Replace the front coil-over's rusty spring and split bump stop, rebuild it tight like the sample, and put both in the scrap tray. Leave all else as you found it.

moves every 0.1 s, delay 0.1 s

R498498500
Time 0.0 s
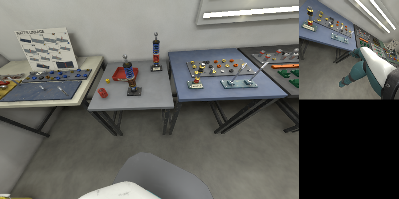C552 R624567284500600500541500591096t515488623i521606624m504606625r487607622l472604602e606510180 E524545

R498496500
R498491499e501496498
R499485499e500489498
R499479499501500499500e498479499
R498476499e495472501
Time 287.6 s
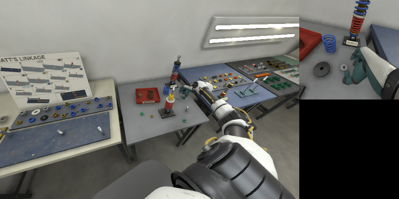C547 R574655400458591496491500600026t517518607i516575608m506544575r490540567l478539560e594596298 E468543

R490520498
R491517498
R494512498
R497504498
hold
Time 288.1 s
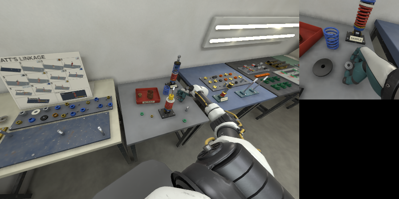C547 R570663399458591496491501600026t517518607i516575608m506544575r490540567l478539560e589601298 E468543

hold
hold
Rt500505499i500495500
R500499498500499500500
Rt500505500
R499498499t500502500i500495500
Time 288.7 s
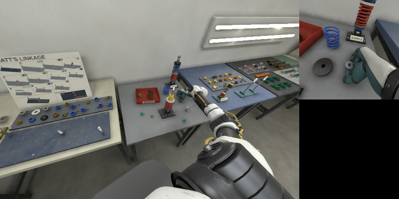C547 R570664399458591495490500599021t517522606i517571607m506544575r490540567l478539560e589601299 E468543

hold
Ri501495500
Rt500503500i500495500
hold
Rt500504500i500495500
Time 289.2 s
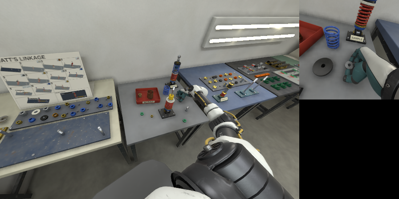C547 R570664399458591495490501599015t517524606i517565608m506544575r490540567l478539560e588601299 E468543

Rt500501500i500499500m500500499r500500499l500500499
Rt500502499i500497498m500500498r500500498l500500498
Rt500505498i501495497m500500497r500500497l501500497
Rt500503499i501496498m500500497r500500497
Rt500501499i501498499m500500497r500500497l501501497
Rm500500497r500500497
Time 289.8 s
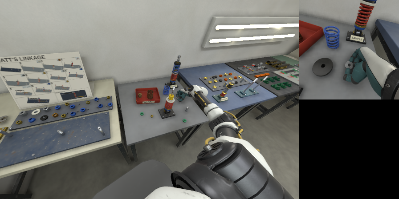C547 R570664399458591495490501599013t517526607i518565608m506544572r490540563l479539557e588601299 E468543

R499494498i500497499m500500497r500500497l500500498
R499485498m500500497r500501498l500501498
R500471498500497500500
R499457497500493500500
R497447496500488500500
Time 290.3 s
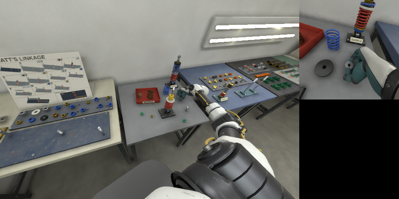C547 R570657399458590494487501599013t517526606i517565608m506544567r490541560l479541554e593596298 E468543

R495444494500484500500
R494445492500482500500r500501499
R492450489500481500500t500502499i501496498m500501498r500501498l500500499
R491454488500481500500i501495498l500500498
R490458486500480500500t500503499m500500497r499501497
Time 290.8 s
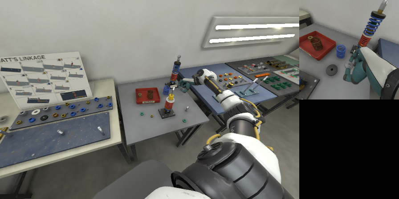C547 R567631396462591483460501592013t517526606i518565608m506544566r490542559l479541553e598582302 E468543

R488460484500480500500t500504499i501494498m500501498l500501498
R487462482500480501500i501494497m500501498
R486465481500481501500t499502498
R484466479500481500500t499503498m500500499
R482468477500481500500i501494498r500501499
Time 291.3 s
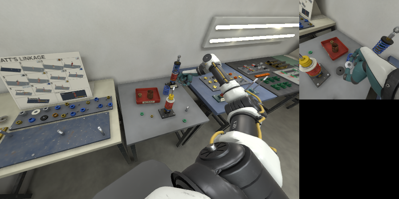C547 R562613388469591471432500573014t518527607i518565608m506545563r490543557l478542551e596577306 E468543

R481470474500481500500t499502499i501495498
R480471472500481500500t499502498
R478472470499481500500t499503498i501493497
R476471468499481500500
R474469465500481500500
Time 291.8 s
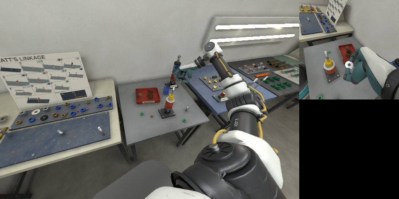C547 R552599375481591463412501547013t517527607i518565608m506545563r490543556l478542551e596575307 E468543

R474472464500482500500
R475480465499485501500
R480494473499490501500
R489508485
R496512493500498500500
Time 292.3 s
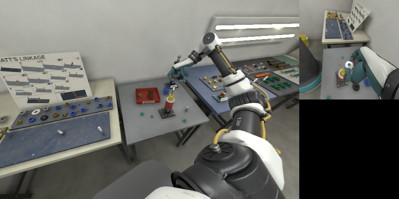C547 R541591360491591459403501523013t517527607i517565608m506545563r490543556l478542551e599572306 E468543

R499507497t499501499i501495498
Rt499499499i500497499m500500501r500499501l500500501
Rm500499502r500499502l501499502
Rm500499503
R500499499t500503499i501496499r500499502l501499502
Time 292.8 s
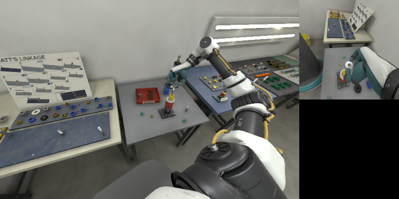C547 R541594359491591459402501522014t517525606i518565608m506544564r490542557l478541552e599572305 E468543

R500500499
R500502499
R499503498
R499504498
R500503498
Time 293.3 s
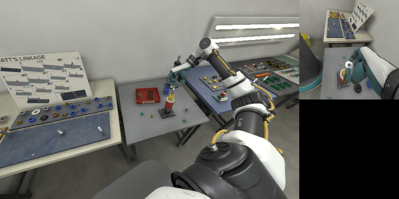C547 R541595359491591459402501522013t517527607i518565608m506544566r490542559l479541554e599572304 E468543

R500503499
R500503499
R499504499
hold
hold
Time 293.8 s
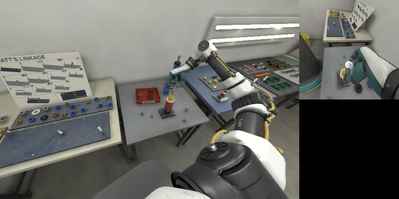C547 R541598359491591459403501522013t517527607i518565608m506544566r490542559l479541554e599572304 E468543

hold
R500503498
R500510498
R500519498
R499525499
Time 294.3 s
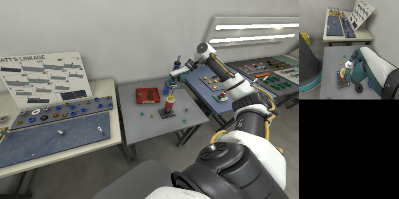C547 R541602359491591459402501522013t517527607i518565608m506544566r490542559l479541554e600572303 E468543

R499527499
R499526499
R500520498
R500513498
hold
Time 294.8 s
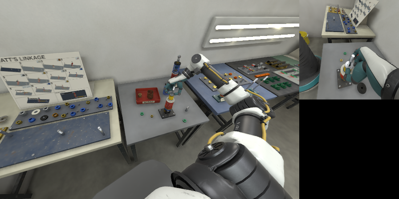C547 R541614359491591459402501522013t517527607i518565608m506544566r490542559l479541554e600577302 E468543

R499500499
hold
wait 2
Rt500501500i500498499
R500499498500499500500t499500500i500499500
Rt500498500i500502500
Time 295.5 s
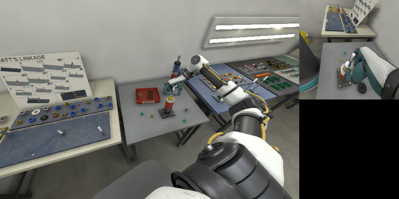C547 R541615359491591459402501522013t517527607i518565609m506544566r490542559l479541554e599578302 E468543

R500497499t500495501i500504500
R500491502t499490500i499512499m500500502r500500502l500500501
R503485506t498491500m500499505r500500503l500500503
R513480511t499496499i499507499m500500506r500500503
R524482513i499501499m500500505r500500503l500500503
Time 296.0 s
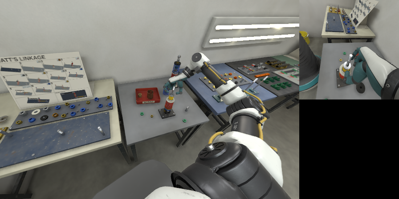C547 R542611361491591459402501521028t516517607i517576608m506543569r490542561l478540555e598579304 E468543

R535498510m500500504
R542517503i500499500r500500502
R544529492500499500500r500500502l500500501
R540532482500497500500
R531530472500492500500r500499501
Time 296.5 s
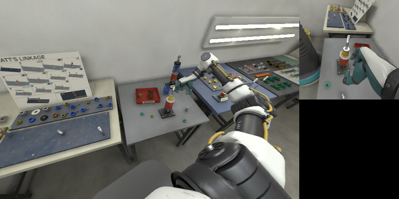C547 R562619362492591458402500520027t516518607i516576607m506543574r490542565l478540558e602571301 E468543

R522528467500486500500r500499501l501499501
R514528469501483500500
R509530474501482500500
R506533480500482500500l500499501
R504536484500482500500
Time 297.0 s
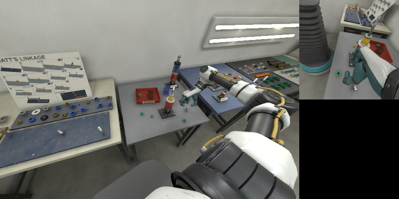C547 R570633350502591458400500496027t516518607i516576607m506543574r490541566l479539559e605566299 E468543

R501541489500483500500
R500541492500485499500
R499533495500491499500
R500521497
R500510498
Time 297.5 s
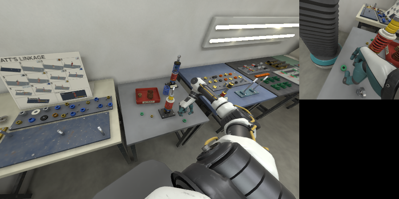C547 R572653346511591459404500473027t516518607i516576607m506543574r490541566l478539560e596593298 E468543

hold
hold
R500498499
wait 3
R500503496
R501509493
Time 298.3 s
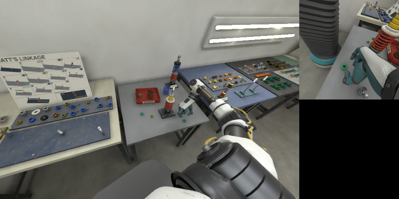C547 R572654346512591460404500473027t516518607i516576607m506543574r490541566l478539560e595594298 E468543

R501516490
R502519489
R501517491
R501511493500500500500
hold
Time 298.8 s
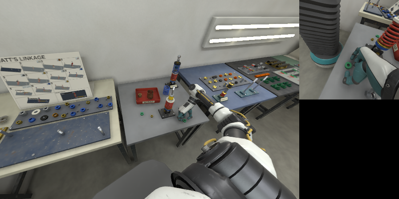C547 R573663342512591460404500473027t516518607i516576607m506543574r490541566l478539560e595598295 E468543

hold
hold
R499499499t501505500i500495500
R499499499500499500500
Ri500495500
Ri501495500
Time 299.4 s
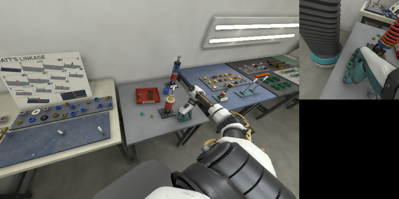C547 R573664342512591460404500472021t517521606i517572607m506543574r490541566l478539560e594598295 E468543

Ri501495500
Rt499498500i500495500
Rt499496500i500495500
Ri500495500
Ri500495500
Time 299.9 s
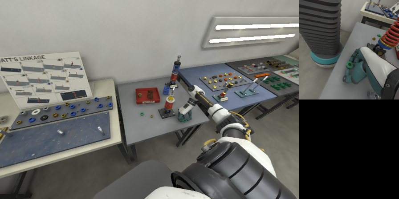C547 R573664342512591460404500472018t517521606i518565608m506543574r490541566l478539560e594598295 E468543

Ri501495500
Ri501495500
Ri501495500
Ri500495500
Ri500495500
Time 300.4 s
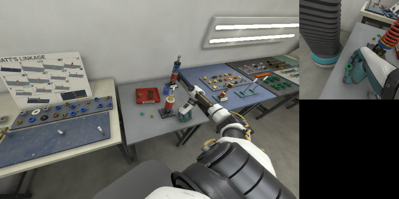C547 R573664342512591460404500472016t517519606i519558608m506543574r490541566l478539560e594598295 E468543

Ri500497500
Rt500502500i501499499l501500499
Rt500505499i501497497m500500497r500500498l501501498
Rt500506499r500500497l501500497
Rt499503499i500498498m500500497
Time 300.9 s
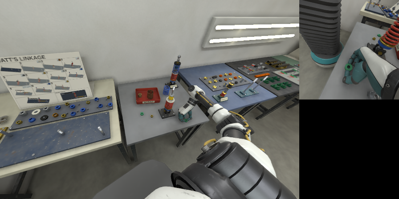C547 R573664342512591460404500472014t517521606i519556608m506543573r490541565l479539558e594598295 E468543

Rt499500500m500500497r500500497l500500497
Rm500500497r500500497
Rm500500497
Rr500501498l500501499
Rm500501498l500501499
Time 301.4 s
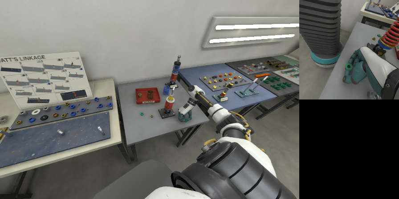C547 R573664342512591460404500472014t517521606i519557608m506543568r490540560l479539555e594598295 E468543

R500497498
R500491498
R500481499
R499467503500503500500
R498457507500507500500
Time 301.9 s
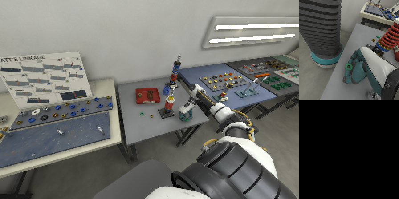C547 R573657342512591459404500473015t517521607i519557608m506544567r490541560l478540554e598593295 E468543

R498451515500512500500
R497451523500515500500
R496454530500517500500
R494458532500518501500
R493459533500518500500
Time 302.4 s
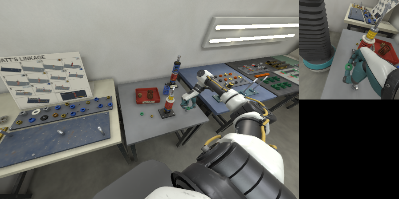C547 R571635354501591458400500498015t517521607i519557608m506544567r490541560l478540554e600580300 E468543

R491457531500518500500t500502499r500501499l500500499
R487454526500516500500t500503499i501496499m500500499r500501498l500501498
R482452520500513500500i501495498m500500498
R477451512t500501500i501497499
R472451504501503500500t499500499i500497498
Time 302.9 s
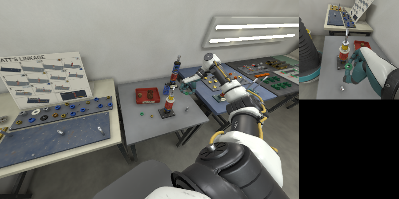C547 R563612367491590458402500522014t517522607i519557608m506544565r490542558l478541552e596577305 E468543

R469453495m500500501r500500501l501500501
R467455489500500500500t500500499
R466457484m500500502
R465461483m500500501
R469478483t500501500
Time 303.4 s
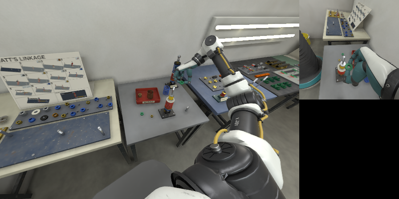C547 R547591363491591459403501522014t517521606i519557608m507544566r490542559l479541553e596573307 E468543

R473497486
R483510491
R492514496
R498510498
Rl500499501
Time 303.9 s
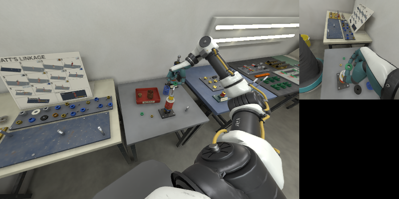C547 R539594359491590458403500522014t517521606i519557608m507544566r490542559l479541553e598574306 E468543

hold
hold
R500499498
R500501498
R500503499
R499503499
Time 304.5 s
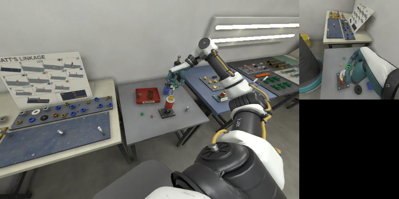C547 R539595359491591459403500522014t517521606i519557608m507544566r490542559l479540554e598573305 E468543

R499503499
R499503498
R500503498
R500503498
R500502499
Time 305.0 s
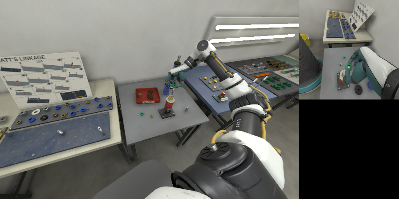C547 R539597359491590459403500522014t517521606i519557608m507544566r490542559l479540554e598574305 E468543

hold
hold
hold
R500506498
R500515498
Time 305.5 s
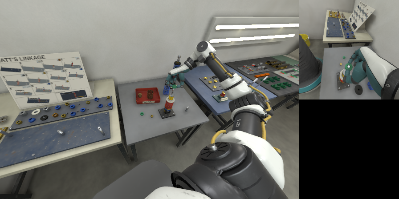C547 R539598359491591459403500522014t517521606i519557608m507544566r490542559l479540554e599574305 E468543

R500525498
R499530499
R499527499
R499518499
R500508498
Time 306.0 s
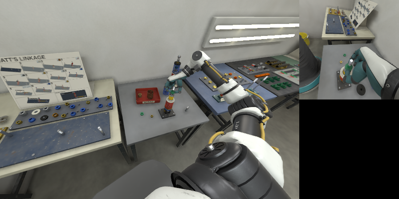C547 R539611359490590458403500522014t517521606i518557608m507544566r490542559l479540554e599578303 E468543

R500502498
hold
hold
R500498499500501500500i500499500
Rt500500501i500499500
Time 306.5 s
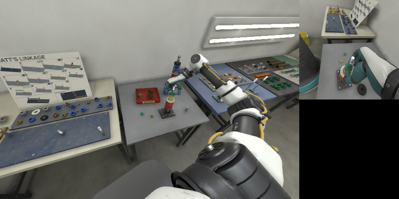C547 R539613359491591459403500522014t517521606i518557608m507544566r490542559l479540554e599578303 E468543

Rt500498500i500502500
R499497499t498496500i499504499
R500492502t496491504i498515499m500500502r500499502l500500501
R500484505501501500500t498493504i498516500m500501503r500500502l500500502
R500472511501504500500t501499500i499512500m500500506r500500502l500500503
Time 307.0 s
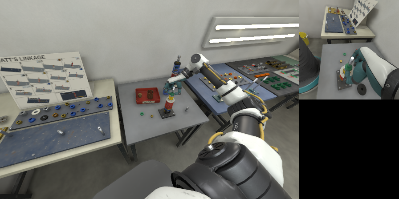C547 R539611360490590459403500523025t514515609i517566608m506544567r490542560l478540555e598578304 E468543

R496465517500507500500t502505497r500500502
R483469522500510500500t502507497m500499504
R468480522500512500500m500499502r500500502l500500502
R457498517500515500500r499500502
R453512508500517500500m500500501
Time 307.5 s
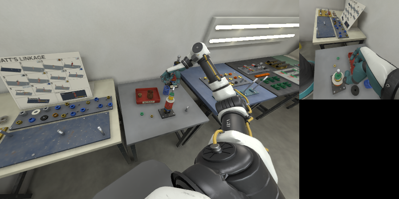C547 R531599370484591461407500538024t516520607i517574608m506544573r490542563l478540558e585587311 E468543

R454520498500518500500r500500502
R457521489501518500500r500499501l501499501
R461520481501518500500r500499501
R464521475501518500500r500499501
R470526473500518500500
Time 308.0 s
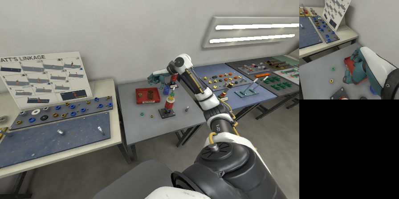C547 R509610367473591468423500564023t516520607i517574608m506544574r490541565l479539559e583599305 E468543

R475534475500518500500
R481542481500517500500
R486548485500517500500
R491551489500516500500
R494551492501515500500
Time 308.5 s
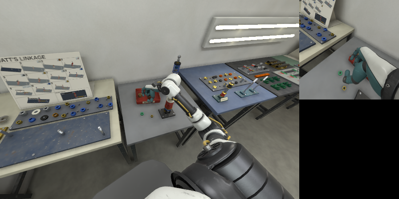C547 R499627358465591476444500583023t516520607i517574608m506544574r490540566l479539560e578616293 E468543

R496550495501512500500
R498545496500509499500
R499534498500505499500
R499522499
R500510499
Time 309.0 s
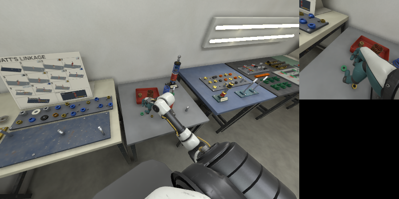C547 R498652356461591483460500592023t516520607i517574608m506544574r490540566l479539560e567631275 E468543

R500503499
hold
R499499499
hold
hold
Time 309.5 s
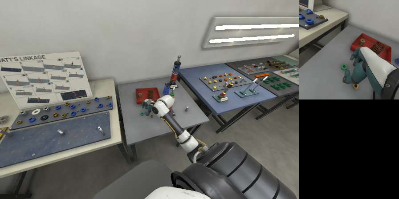C547 R498654356462591483460500592023t516520607i517574608m506544574r490540566l479539560e566631275 E468543

hold
R497503498
R495509497
R492516496
R491519496
R491517496
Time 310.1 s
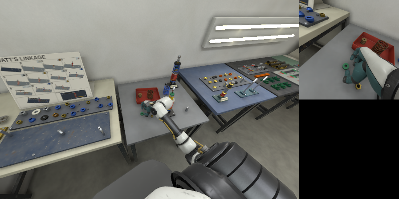C547 R496658355461591483460500592023t516520607i517574608m506544574r490540566l479539560e563633273 E468543

R493511497
R497505498
hold
R500499499
hold
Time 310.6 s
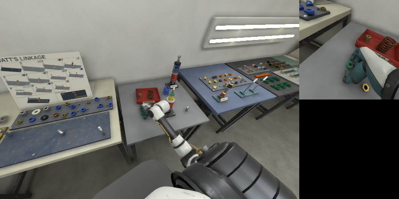C547 R493664354462591483460500592023t517520607i517574608m506544574r490540566l479539560e559635270 E468543

hold
Rt500505500i500495500
R499499499500499500500
Ri500495500
Ri500495500
Ri501495500
Rt500497500i501495500
